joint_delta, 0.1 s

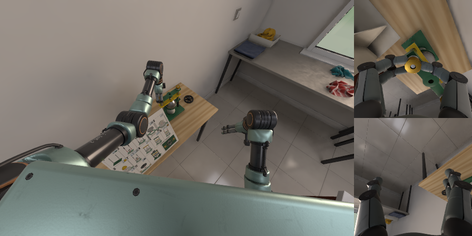R joints 0 7 127 1 -110 -89, 436 -285 263, 27 -11 -96, 1 99 -11, 126, tips 0 -75 146, 12 74 147, -12 74 147. L joints 46 -6 54 -4 -100 -167, 639 182 234, 0 0 -100, 99 17 0, 22, tips 0 21 129, 12 -17 130, -12 -17 130. Torso joints 895. Base. Camera 123 7 842, 53 6 -85, 12 -99 0

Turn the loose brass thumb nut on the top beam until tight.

R500499500499500500500t500500500i500500500m500500500 L502499496500501471485t500498499i500501500m500502499 B500500500
